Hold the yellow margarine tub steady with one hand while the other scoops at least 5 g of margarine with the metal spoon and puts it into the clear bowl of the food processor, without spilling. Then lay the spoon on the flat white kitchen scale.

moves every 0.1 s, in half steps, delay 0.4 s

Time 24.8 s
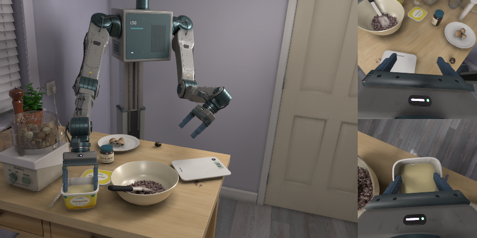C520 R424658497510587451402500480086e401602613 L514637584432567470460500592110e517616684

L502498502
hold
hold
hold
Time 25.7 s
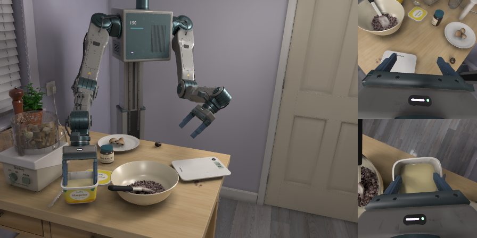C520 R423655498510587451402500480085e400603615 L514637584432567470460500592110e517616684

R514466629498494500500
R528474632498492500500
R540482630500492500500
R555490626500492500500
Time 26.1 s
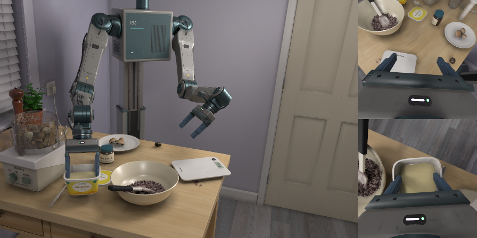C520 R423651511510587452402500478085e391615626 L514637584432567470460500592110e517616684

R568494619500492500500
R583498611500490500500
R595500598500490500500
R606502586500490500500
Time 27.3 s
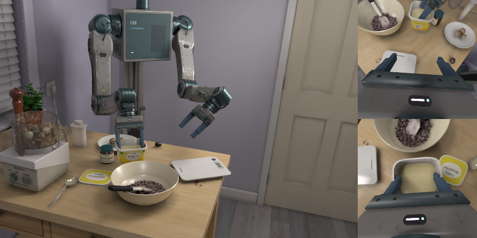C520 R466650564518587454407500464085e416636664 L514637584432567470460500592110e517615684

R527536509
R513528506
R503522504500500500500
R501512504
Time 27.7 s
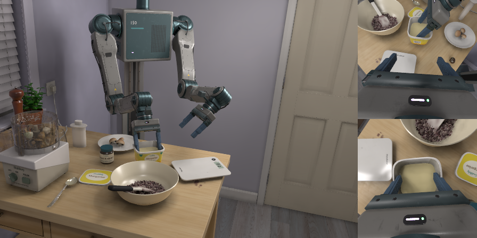C520 R478656568519587454408499461085e427636670 L514637584432567470460500592110e517615684

hold
hold
hold
R500498502500500500497
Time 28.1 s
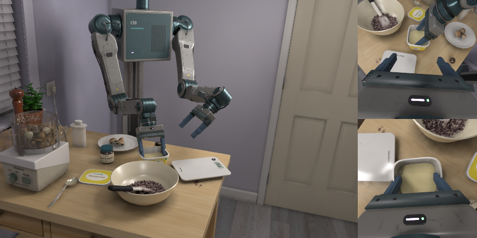C520 R481662569519587454408500460085e428636671 L514637584432567470460500592110e517615684

hold
hold
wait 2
R500498502500500500497
hold
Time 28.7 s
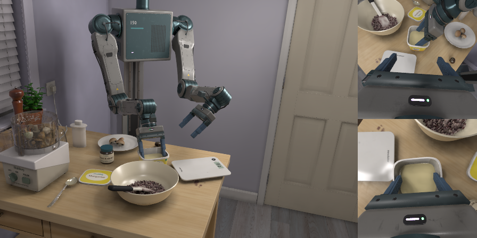C520 R481662569520587454408500460085e428636672 L514637584432567470460500592110e517615684

R498498502500500500497
hold
R500496502500500500497
R500496502
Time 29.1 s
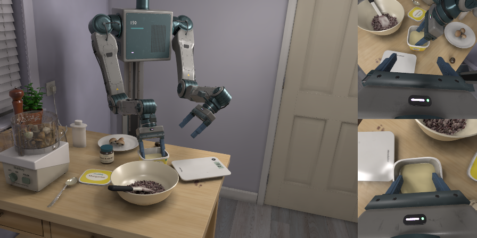C520 R481662569519587454408500460079e428636672 L514637584432567470460500592110e517615684

R500496502500500500497
hold
hold
hold
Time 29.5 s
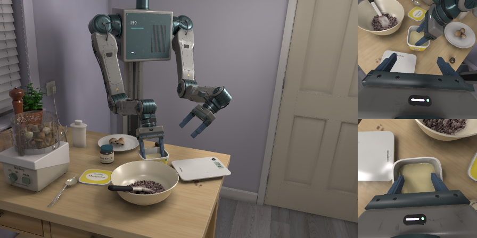C520 R481662569519587455408500460073e428636671 L514637584432567470460500592110e517615684

hold
hold
R500498500
hold
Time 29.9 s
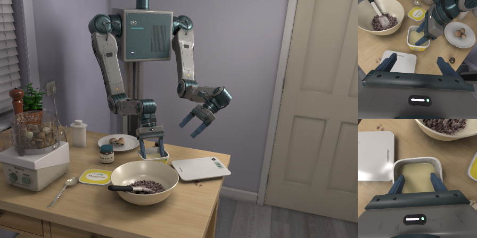C520 R481662569519587455408500460070e428636671 L514637584432567470460500592110e517615684

hold
hold
R498478502
R498456502
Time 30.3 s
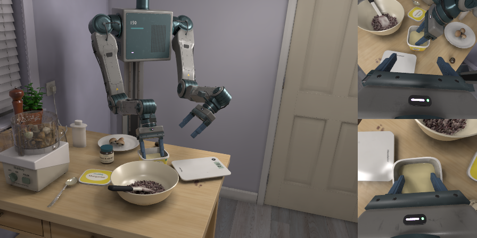C520 R481663569519587455408500460070e428636671 L514637584432567470460500592110e517615684

R498426500498498502500
R493414491497492508497
R476426465495472526500
R458452434493452541500
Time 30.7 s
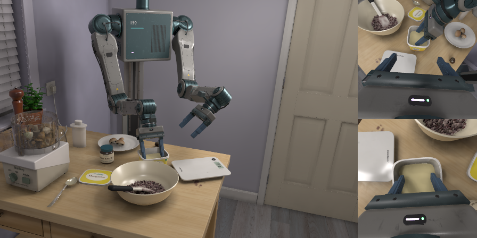C520 R481661569519587455408500460070e428636671 L514637584432567470460500592110e517615684

R437472406491434553500
R419482391493424558497 L496500500
R402492393495418560500 L490514497500500504500
R389502404499416558497 L480530496497500506500
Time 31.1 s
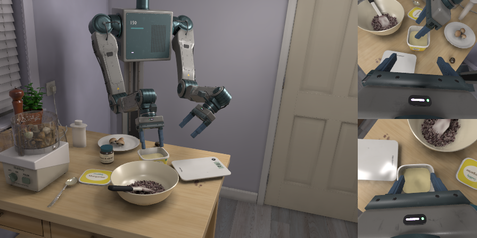C520 R479648565516587454413491451067e429633662 L514637585432567470460500592110e517615684

R382510413501416557500 L474546495497500510500
R379512419505416555497 L471554492495500511500
R381512419507418555500 L469560490494500513500
R385512421511416556497 L467562488492500513500
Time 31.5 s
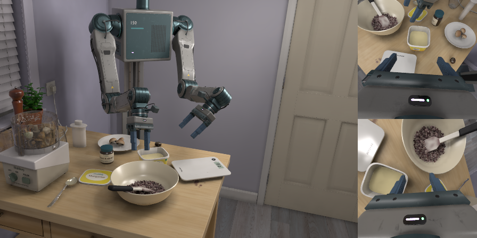C520 R462646544505590457459462417061e419627644 L513639584431566470460500592110e517616684

R398514425515416556500 L467564488494500513500
R414518429519414557497 L469562490495500511500
R429526435521412555500 L475550493495500509500
R433532441524410551497 L482538496495500507500
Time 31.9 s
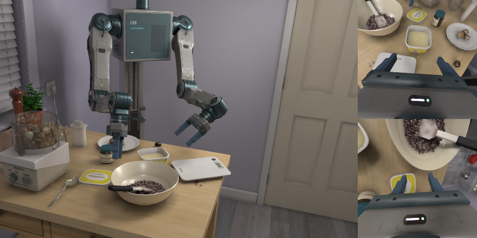C520 R440649529495592461519462409055e408620632 L507650582426559468460500592110e516616685

R421540452523412543500 L490520499
R404542460522418535497
R399538473517432524500
R403530486512448514497
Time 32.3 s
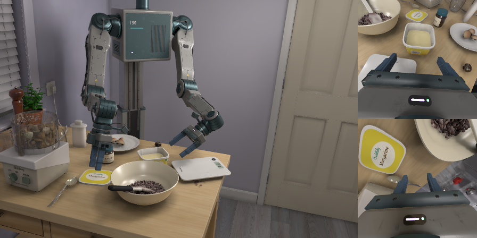C520 R427653518485593466566484427049e407610621 L502659579423554467460500592110e517615683

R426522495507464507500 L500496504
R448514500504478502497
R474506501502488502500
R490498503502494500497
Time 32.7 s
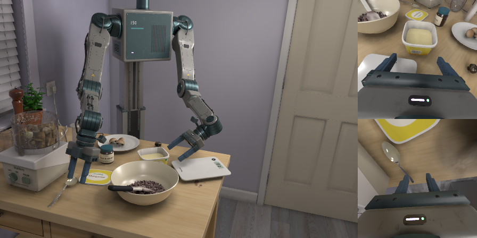C520 R411661510481594470593508465043e400605616 L501661579422553466460500592110e517615683

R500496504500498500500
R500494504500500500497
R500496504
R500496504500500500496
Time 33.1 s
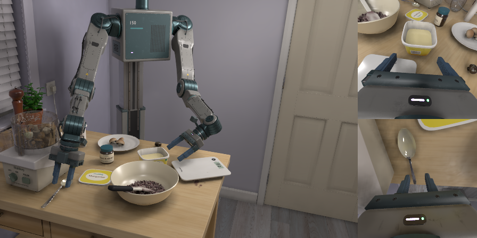C520 R402664509483594471597511479037e396604615 L501661579422553466460500592110e517615683

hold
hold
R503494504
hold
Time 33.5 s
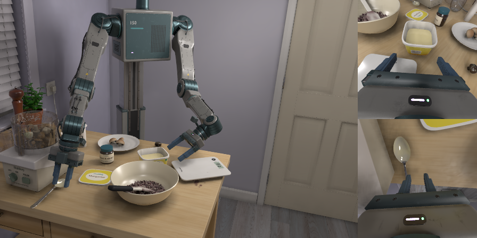C520 R402664510483594471597511479030e396604615 L501661579422553466460500592110e517615683

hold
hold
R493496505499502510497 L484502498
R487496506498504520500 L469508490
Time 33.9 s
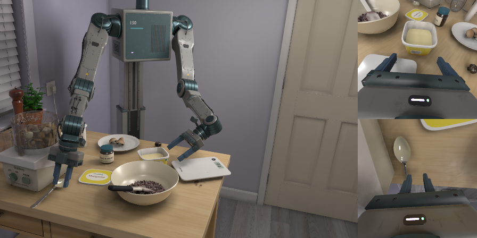C520 R402664510483594471597511479030e396604615 L501661579422553466460500592110e517615683

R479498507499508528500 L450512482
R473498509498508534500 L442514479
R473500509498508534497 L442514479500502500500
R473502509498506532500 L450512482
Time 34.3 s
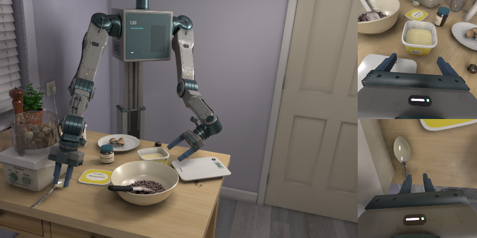C520 R401664510478593471596515478030e397604616 L499662578422553466460500592110e516614682

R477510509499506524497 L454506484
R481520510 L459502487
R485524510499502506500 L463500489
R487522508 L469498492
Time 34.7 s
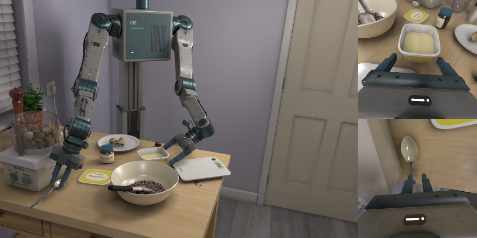C520 R397665511461588471591532474024e402604615 L490665574422553467461500592110e513609677

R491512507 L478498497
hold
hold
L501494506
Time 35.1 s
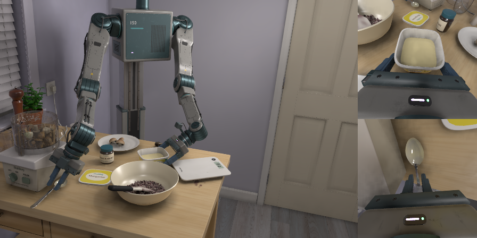C520 R393669511453584472588539472021e403604615 L483666571422553467461500592110e511604673

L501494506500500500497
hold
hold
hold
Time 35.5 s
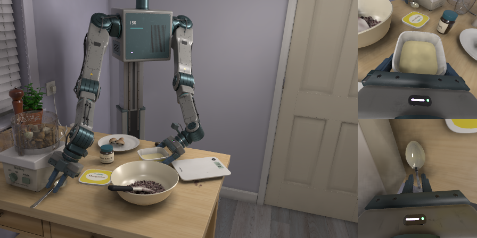C520 R393671512453584472588539472021e403604615 L481667570422553467461500592110e511603672

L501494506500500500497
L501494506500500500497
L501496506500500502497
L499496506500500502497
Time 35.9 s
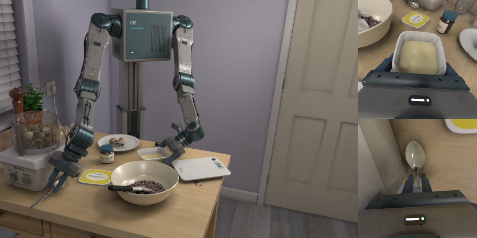C520 R393671512453584472588539472021e403604615 L481667570422553467461500592107e511603672

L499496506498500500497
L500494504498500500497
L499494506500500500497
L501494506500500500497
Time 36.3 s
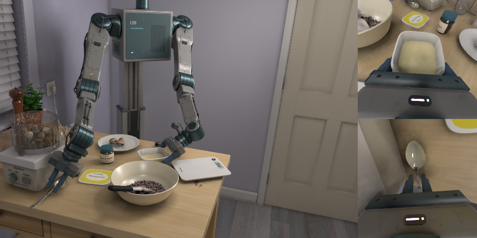C520 R393670512453584472588539472021e403604615 L481667570421552467461499592101e511603672

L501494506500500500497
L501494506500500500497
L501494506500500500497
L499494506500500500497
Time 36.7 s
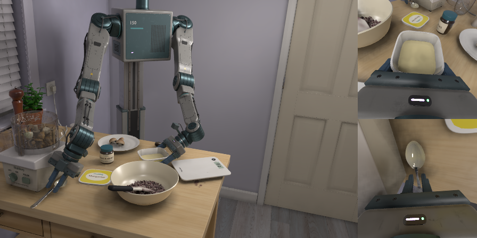C520 R393670512453584472588539472021e403604615 L481667570421552467461500592099e511604672

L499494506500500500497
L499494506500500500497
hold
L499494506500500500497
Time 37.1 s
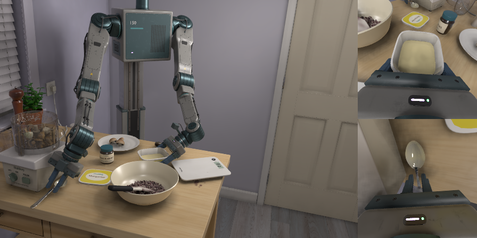C520 R393671512453584472588539472021e403604615 L481667570421552467461500592098e511604672

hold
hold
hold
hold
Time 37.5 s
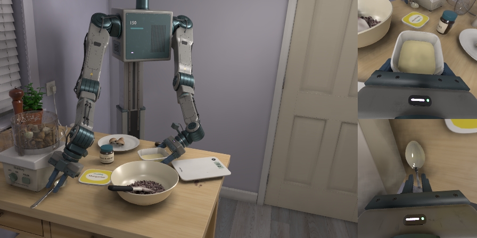C520 R393671512453584472588539472021e403604615 L481667570422552467461500592098e511604672

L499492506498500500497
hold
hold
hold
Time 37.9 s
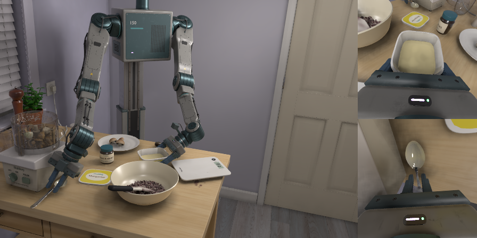C520 R393671512453584472588539472021e403604615 L481667570422553467461500592098e511604672

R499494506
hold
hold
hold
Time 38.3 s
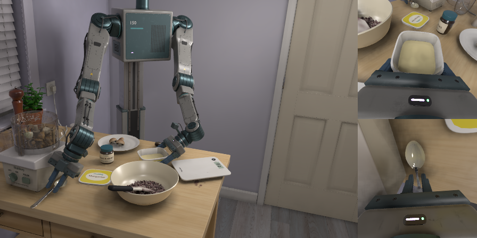C520 R393671512453584472588539472021e403604615 L481666570422553467461500592098e510604673

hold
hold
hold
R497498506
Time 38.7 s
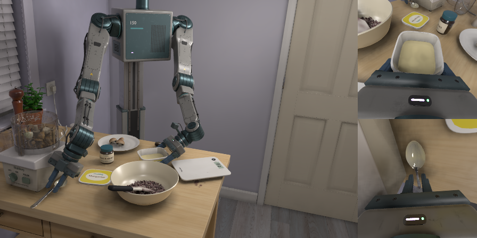C520 R392670512453584472588539472021e403604615 L481666570422553467461500592098e510604673

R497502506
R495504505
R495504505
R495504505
